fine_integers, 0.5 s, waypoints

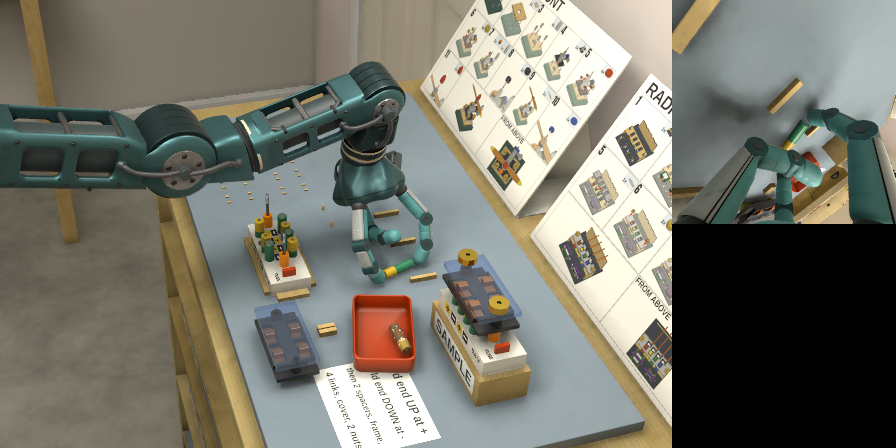R 628 -247 863, -7 -50 -87, -13 -86 50, 56, tips 0 29 107, 35 20 153, -35 20 153. Base. Camera -174 -954 1737, 56 57 -61, 72 -69 2
62781,-24743,86324,26107,-1940,-529,5649,0,2945,10653,3458,1997,15261,-3485,2012,15254,0,0,0

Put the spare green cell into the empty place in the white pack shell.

62788,-24749,86312,26107,-1940,-517,3566,0,2935,10703,2618,1558,15512,-2683,1567,15496,0,0,3
